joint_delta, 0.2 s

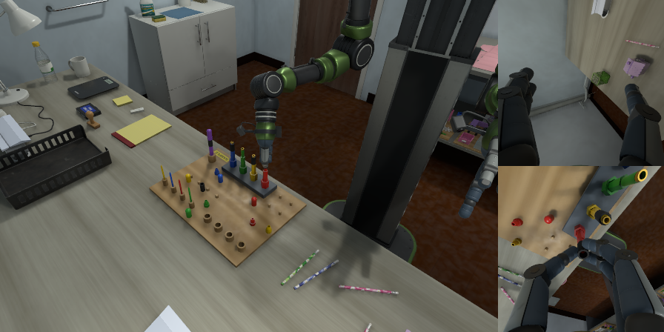R joints 19 -13 105 31 -71 124, 407 -282 142, -6 -1 -100, -84 -53 6, 5, tips 0 -12 145, 12 10 146, -12 11 147. L joints 0 -3 132 0 -110 0, 546 222 406, 86 0 -51, -51 0 -86, 126, tips 0 75 145, 12 -74 147, -12 -74 147. Torso joints 777. Base. Camera 1047 142 775, -60 -46 -65, -60 80 -1

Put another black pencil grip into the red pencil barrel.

R500502487502510494495t500506498i500496498m500494498 B500500500
